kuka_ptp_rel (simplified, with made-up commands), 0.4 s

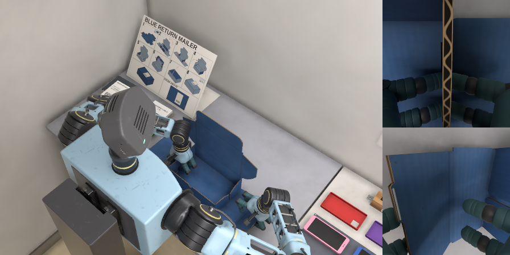R joints 41 66 -71 111 80 -56 -50, 386 -202 32, 1 38 -92, 3 92 38, 34, tips 19 -26 110, 19 25 109, -19 25 109, -19 -26 110. L joints 45 39 -78 102 53 -81 -29, 395 129 -2, 0 0 -100, 3 100 0, 0, tips 18 6 106, 19 -7 106, -19 -5 106, -19 7 106. Torso joints 801. Base. Camera -309 -546 1410, 48 43 -77, 66 -75 0

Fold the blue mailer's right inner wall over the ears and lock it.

R: PTP_REL {A1 2.23, A2 -0.19, A3 2.91, A4 5.19, A5 3.08, A6 -2.14, A7 4.36}
R: GRIP(33.7)
R: SET_thumb({thumb_x 0.0, thumb_y 0.9, thumb_z -1.0})
R: SET_ring({ring_x 0.0, ring_y 1.0, ring_z -0.9})
L: PTP_REL {A1 0.16, A2 0.34, A3 0.19, A4 0.92, A5 0.13, A6 -0.54, A7 0.35}
